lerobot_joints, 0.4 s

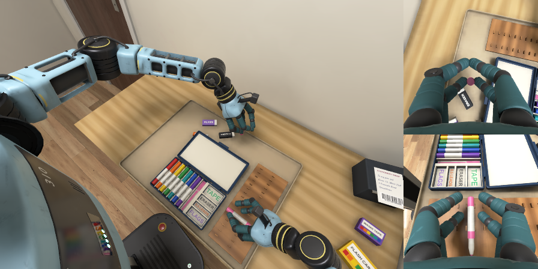R joints 53 69 -84 108 122 -49 3, 368 -147 834, -11 75 -66, 99 16 1, 24, tips 19 -20 131, 19 20 131, -19 20 131, -19 -20 131. L joints 78 30 -90 81 -86 50 -113, 577 16 906, 22 -53 -82, -93 -37 0, 0, tips 19 4 131, 19 -9 131, -19 -13 131, -19 13 131. Torso joints 693. Base. Camera 225 -176 1431, 35 43 -83, 75 -67 -3
{"right_j1.pos": 52.8, "right_j2.pos": 68.7, "right_j3.pos": -84.1, "right_j4.pos": 108.0, "right_j5.pos": 121.8, "right_j6.pos": -49.5, "right_j7.pos": 3.5, "right_grip.pos": 21, "right_thumb_x.pos": 18.6, "right_thumb_y.pos": -19.9, "right_thumb_z.pos": 131.2, "right_index_x.pos": 18.6, "right_index_y.pos": 19.9, "right_index_z.pos": 131.4, "right_middle_x.pos": -18.6, "right_middle_y.pos": 20.1, "right_middle_z.pos": 131.2, "right_ring_x.pos": -18.6, "right_ring_y.pos": -20.0, "right_ring_z.pos": 131.0, "left_j1.pos": 78.4, "left_j2.pos": 30.3, "left_j3.pos": -89.9, "left_j4.pos": 80.7, "left_j5.pos": -86.3, "left_j6.pos": 49.5, "left_j7.pos": -112.7, "left_grip.pos": 0, "left_thumb_x.pos": 18.6, "left_thumb_y.pos": 3.9, "left_thumb_z.pos": 130.8, "left_index_x.pos": 18.6, "left_index_y.pos": -9.1, "left_index_z.pos": 130.5, "left_middle_x.pos": -18.6, "left_middle_y.pos": -12.9, "left_middle_z.pos": 131.1, "left_ring_x.pos": -18.6, "left_ring_y.pos": 13.1, "left_ring_z.pos": 131.2, "t1.pos": 692.6, "forward.pos": 0.0, "left.pos": 0.0, "turn_left.pos": 0.0}

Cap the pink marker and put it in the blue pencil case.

{"right_j1.pos": 51.2, "right_j2.pos": 66.9, "right_j3.pos": -84.3, "right_j4.pos": 105.4, "right_j5.pos": 122.0, "right_j6.pos": -49.2, "right_j7.pos": 1.1, "right_grip.pos": 7, "right_thumb_x.pos": 18.6, "right_thumb_y.pos": -12.5, "right_thumb_z.pos": 131.2, "right_index_x.pos": 18.6, "right_index_y.pos": 11.0, "right_index_z.pos": 131.4, "right_middle_x.pos": -18.6, "right_middle_y.pos": 12.7, "right_middle_z.pos": 131.2, "right_ring_x.pos": -18.6, "right_ring_y.pos": -12.6, "right_ring_z.pos": 131.0, "left_j1.pos": 79.7, "left_j2.pos": 30.9, "left_j3.pos": -89.4, "left_j4.pos": 81.8, "left_j5.pos": -86.0, "left_j6.pos": 50.7, "left_j7.pos": -111.9, "left_grip.pos": 0, "left_thumb_x.pos": 18.6, "left_thumb_y.pos": 1.6, "left_thumb_z.pos": 129.9, "left_index_x.pos": 18.6, "left_index_y.pos": -5.8, "left_index_z.pos": 129.4, "left_middle_x.pos": -18.6, "left_middle_y.pos": -7.2, "left_middle_z.pos": 129.3, "left_ring_x.pos": -18.6, "left_ring_y.pos": 7.2, "left_ring_z.pos": 129.3, "t1.pos": 692.6, "forward.pos": -0.2, "left.pos": 0.1, "turn_left.pos": 0.0}
